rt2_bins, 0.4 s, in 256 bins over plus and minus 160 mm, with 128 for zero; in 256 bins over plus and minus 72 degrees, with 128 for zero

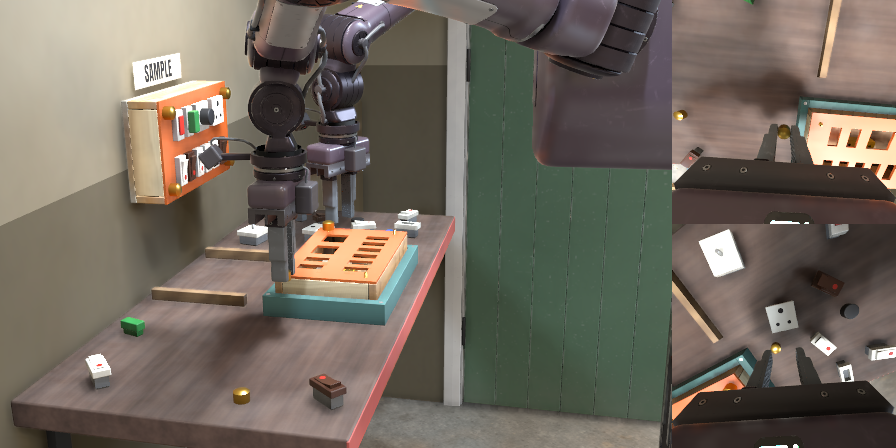R 454 -186 58, 0 -1 -100, -40 -92 0, 33. L 437 158 79, 0 0 -100, 1 -100 0, 17. Base. Camera 98 1119 432, 26 -92 -28, -96 -26 -3

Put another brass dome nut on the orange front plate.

0 128 139 122 128 128 128 179 68 93 132 128 128 128 224 128 128 128
